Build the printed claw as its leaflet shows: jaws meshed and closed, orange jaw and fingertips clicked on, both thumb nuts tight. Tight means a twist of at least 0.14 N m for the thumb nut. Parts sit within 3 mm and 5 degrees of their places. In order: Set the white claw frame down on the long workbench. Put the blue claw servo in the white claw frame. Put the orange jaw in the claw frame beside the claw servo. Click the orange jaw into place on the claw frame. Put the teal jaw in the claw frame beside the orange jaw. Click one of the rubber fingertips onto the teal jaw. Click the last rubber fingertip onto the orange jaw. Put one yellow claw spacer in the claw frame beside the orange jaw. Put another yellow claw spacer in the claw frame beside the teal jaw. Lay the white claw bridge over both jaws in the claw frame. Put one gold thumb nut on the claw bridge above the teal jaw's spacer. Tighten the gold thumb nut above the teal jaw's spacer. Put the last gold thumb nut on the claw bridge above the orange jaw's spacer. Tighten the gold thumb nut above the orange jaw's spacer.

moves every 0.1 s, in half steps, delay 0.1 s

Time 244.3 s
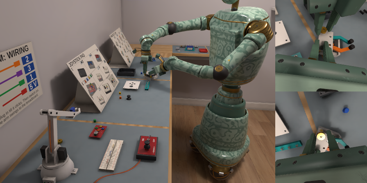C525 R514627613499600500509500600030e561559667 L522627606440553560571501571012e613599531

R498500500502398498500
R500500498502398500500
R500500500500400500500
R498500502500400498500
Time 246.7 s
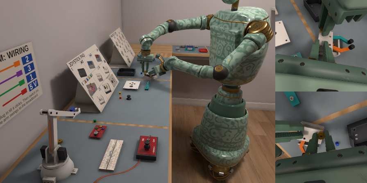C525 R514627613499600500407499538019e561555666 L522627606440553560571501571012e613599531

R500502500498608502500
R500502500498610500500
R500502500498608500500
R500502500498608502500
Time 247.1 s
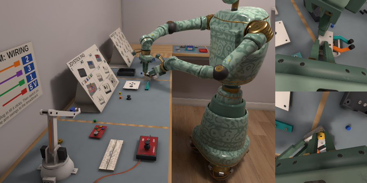C525 R514627612499600500465499594019e561558667 L522627606440553560571501571012e613598531

R500502500496606501500
R500502500498586500500
R500502500498556500500
R500502500498540500500
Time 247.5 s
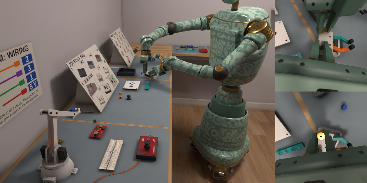C525 R514627612499600501534500594019e561560667 L522627606440553560571501571012e613598531

R500502500498536500500
R500502500498536500500
R500502500498534500500
R500502500498534500500
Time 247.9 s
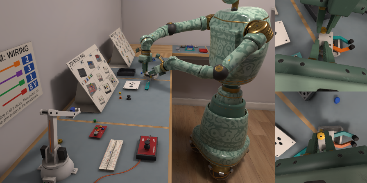C525 R514627612499600500559501581019e562561667 L522627606440553560571501571012e613598531

R500502500498536500500
R500502500498536500500
R500502500500536500500
R500502500500536500500
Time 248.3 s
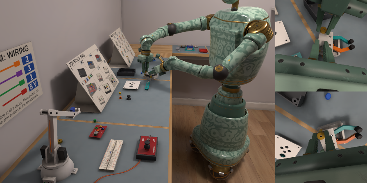C525 R514627612499600500579501562019e562561667 L522627606440553560571501571012e613598531

R500502500498536500500
R500502502498542500500
R500502502498552502500
R500502500500558502500
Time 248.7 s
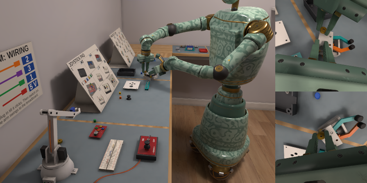C525 R514627612499600500594501534019e562562667 L522627606440553560571501571012e613598531

R500502500500560500500
R500502500498560500500
R500502500498560500500
R500502500498560500500
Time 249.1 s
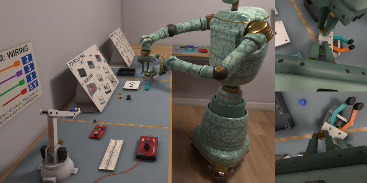C525 R514627612499600500599501488019e562564667 L522627606440553560571501571012e613598531

R500502500500562500500
R500504500500560500500
R500504500498560502500
R500504500498560502500
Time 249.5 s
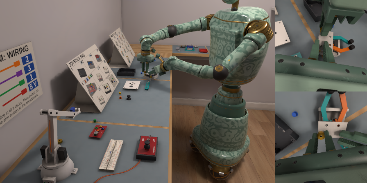C525 R514627612499600501583501445019e562565666 L522627606440553560571501571012e613598531

R500504500500558500500
R500504500500542500500
hold
hold
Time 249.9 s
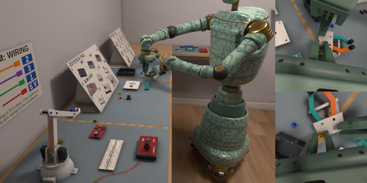C525 R514627612499600501558501419019e563566667 L522627606440553560571501571012e613598531

R498500500500500500500
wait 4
R500500500500500500511
hold
hold
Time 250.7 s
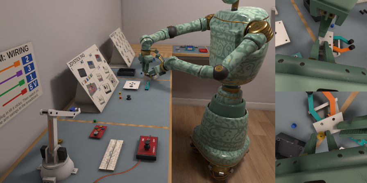C525 R514626612499600501558501418030e563567667 L522627606440553560571501571012e613598531

hold
R498502500500476500500
R500502500500434500500
R500502500500406498500
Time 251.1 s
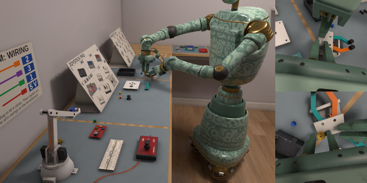C525 R514627612499600501569501428030e563566667 L522627606440553560571501571012e613598531

R498502502502398498500
R498500500502398498500
R498500500502398500500
R500500500500398500500
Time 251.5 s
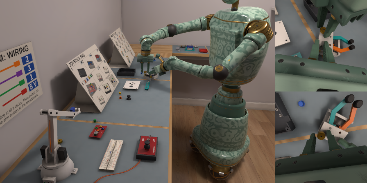C525 R514627612499600501600501497030e562564667 L522627606440553560571501571012e613598531

R500500500500398498500
R498500500502400498500
R498500500502400500500
R500500500502398500500
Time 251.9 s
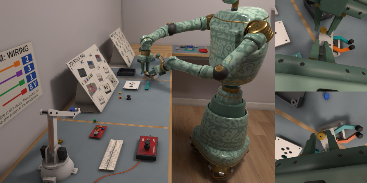C525 R514627613499600500579501561030e562561667 L522627606440553560571501571012e613598531

R500500500502398500500
R498500500502398498500
R498500500502398498500
R498500500500398498500
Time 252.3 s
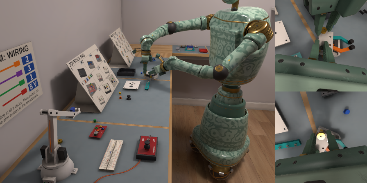C525 R514627613499600500503500600030e561559667 L522627606440553560571501571012e613598531

R500500500500398500500
R500500500502398500500
R498500500502398500500
R498500500502398498500
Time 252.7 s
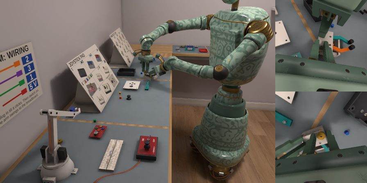C525 R515627612499600500432499573030e561557667 L522627606440553560571501571012e613598531

R500500500502398498500
R500500500500400498500
R498500500500398498500
R498500500502398500500
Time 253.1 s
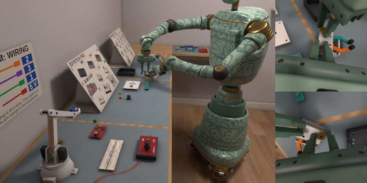C525 R515627613500600500400500503030e561555666 L522627606440553560571501571012e613598531

R500500500502398500500
R500502502502422500500
R498500500500462500500
R498500500
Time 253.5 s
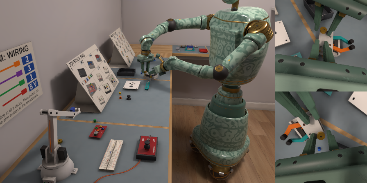C525 R515627612499600500418499442030e561554666 L522627606440553560571501571012e613598531

hold
R500502500500502500469
hold
hold
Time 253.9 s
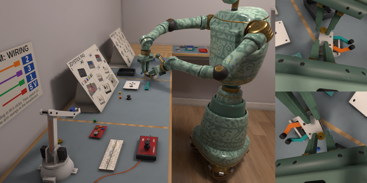C525 R514627612499600500419499442020e561554666 L522627606440553560571501571012e613598531

hold
R500500502500514500500
R500500502500542500500
R500500500500560500500
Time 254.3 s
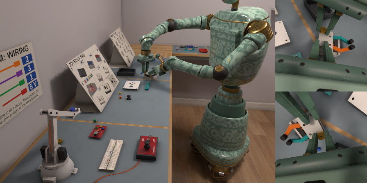C525 R514627612499600500414499449019e561554666 L522627606440553560571501571012e613598531

R500500500498564500500
R500500500498564500500
R500500500498564500500
R500500500498554500500
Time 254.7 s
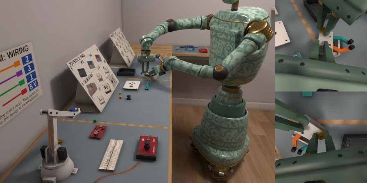C525 R514627612499600500400499496019e561554666 L522627606440553560571501571012e613598531

R500500500498536500500
R500500500500524500500
R500500500500522500500
R500500500498522500500
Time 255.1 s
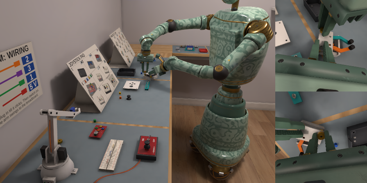C525 R514627612499600500403499523019e561555666 L522627606440553560571501571012e613598531

R500500500498522500500
R500500500500520500500
R500500500500520500500
R500500500500522500500
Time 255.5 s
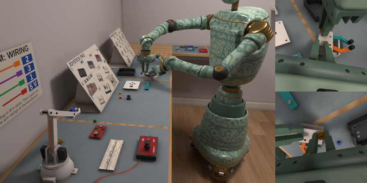C525 R514627612499600500408499538019e561555666 L522627606440553560571501571012e613598531

R500500500500522500500
R500500500498522500500
R500500500498522500500
R500500500500530500500
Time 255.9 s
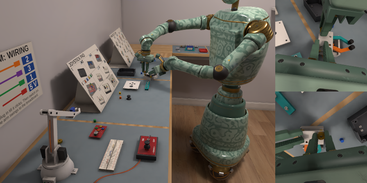C525 R514627612499600500416500554019e561556666 L522627606440553560571501571012e613598531

R500500500500548500500
R500502500498562500500
R500502500498564500500e501514504
R500500500498564500500
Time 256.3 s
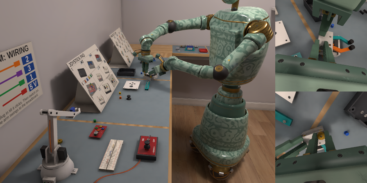C525 R514627613499600500442500582019e561556666 L522627606440553560571501571012e613598531

R500502500498564502500
R500502500498564502500
R500502500498564500500
R500502500498554500500
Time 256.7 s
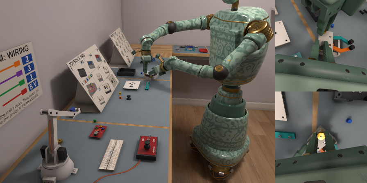C525 R514627613498600500488500599019e561558667 L522627606440553560571501571012e613598531

R500502500498536500500
R500502500498524500500
R500502500500522500500
R500502500500522500500
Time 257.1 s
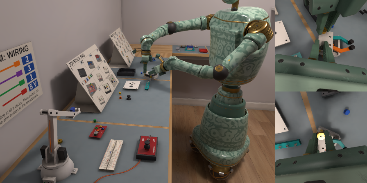C525 R514627613498600500515500599019e561559667 L522627606440553560571501571012e613598531

R500502500498522500500
R500502500498522500500
R500502500500520500500
R500502500500520500500
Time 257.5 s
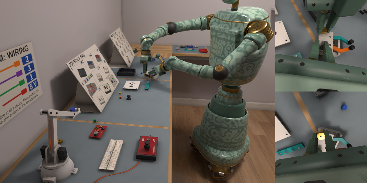C525 R514627613498600500531500595019e561559667 L522627606440553560571501571012e613598531

R500502500498522500500
R500502500498522500500
R500502500498522500500
R500502500498530500500
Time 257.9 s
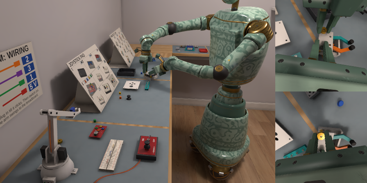C525 R514627613499600500546500589019e561560667 L522627606440553560571501571012e613598531

R500502500498548500500
R500502500498552500500
R500502498498538500500
R498502498500526500500
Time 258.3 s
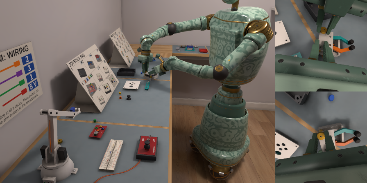C525 R514627613499600500572501569019e562561667 L522627606440553560571501571012e613598531

R498502498500522500500
R500502500498520500500
R500502500498520500500
R500502500500530500500
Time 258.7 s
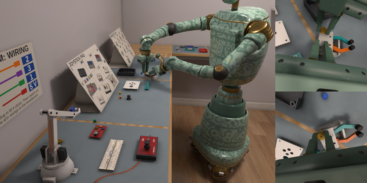C525 R514627613499600500583501556019e562561667 L522627606440553560571501571012e613598531

R498502498500548502500
R498502498498562502500
R498502500498566502500
R498502500498564502500
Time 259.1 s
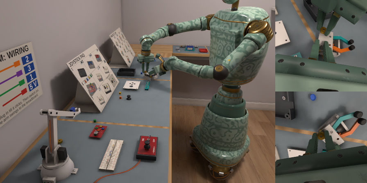C525 R514627613499600501598501521019e562562667 L522627606440553560571501571012e613598531

R498502500498564502500
R498502500498554502500
R498502500500538500500
R498502500500526500500
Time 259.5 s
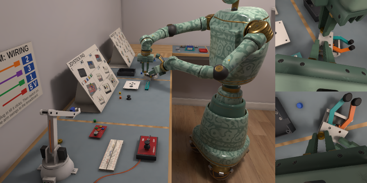C525 R514627613499600501598501478019e562563667 L522627606440553560571501571012e613598531

R498502500498522502500
R498502500500522500500
R498502500500522500500
R498502500500530502500
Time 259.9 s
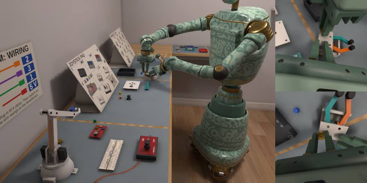C525 R514627613499600501592501461019e562564667 L522627606440553560571501571012e613598531

R498502500498548502500
R498502500498560502500
R500502500500564500500
R500502500500552500500
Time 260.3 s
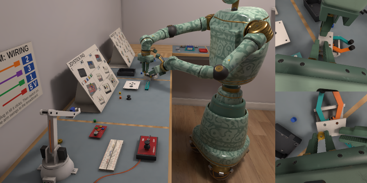C525 R514627613499600501571501430019e562565667 L522627606440553560571501571012e613598531

hold
R498502500500506500500
hold
hold
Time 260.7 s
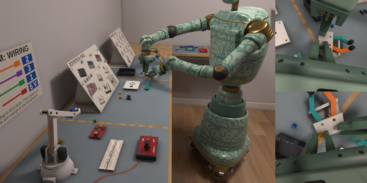C525 R514627613499600501558501419019e563566667 L522627606440553560571501571012e613598531

R498504500498500500511
R498504500498492500500
R498502500500456500500
R498500500502418500500
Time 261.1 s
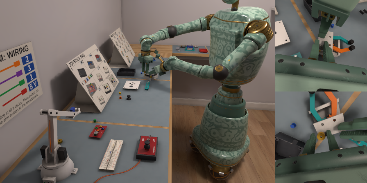C525 R514627613499600500564500423030e563566667 L522627606440553560571501571012e613598531

R500500500502402500500
R500500500500398500500
R498500500500398498500
R498500500502398498500
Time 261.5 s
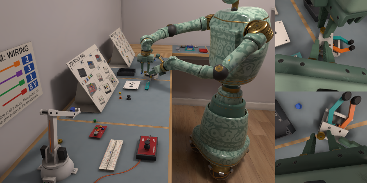C525 R514627613499600500599501487030e562564668 L522627606440553560571501571012e613598531

R498500498502400500500
R498500500502398500500
R500500502502398498500
R498498500502398498500
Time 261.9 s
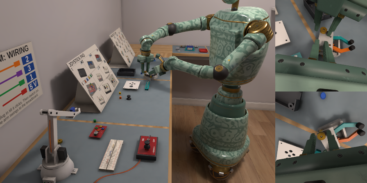C525 R514627613499600500579501561030e562561667 L522627606440553560571501571012e613598531

R498500498500400500500
R500500500500406500500
R500500502500440500500
hold
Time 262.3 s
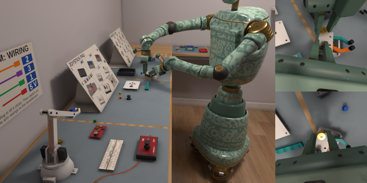C525 R514627613499600500520500598030e561559667 L522627606440553560571501571012e613598531

hold
R498500500500500500469
hold
hold
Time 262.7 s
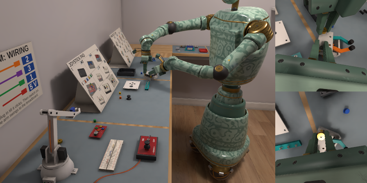C525 R514627613499600500516501599020e561559667 L522627606440553560571501571012e613598531

hold
R500500500500506500500
R500500500500528500500
R498500500500550500500
R498500500500560500500
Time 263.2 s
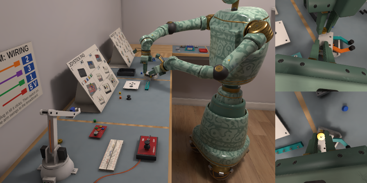C525 R514627613499600500530500595020e561559667 L522627606440553560571501571012e613598531

R498500500500562500500
R498500498498562500500
R498500498498562500500
R498500498498562502500
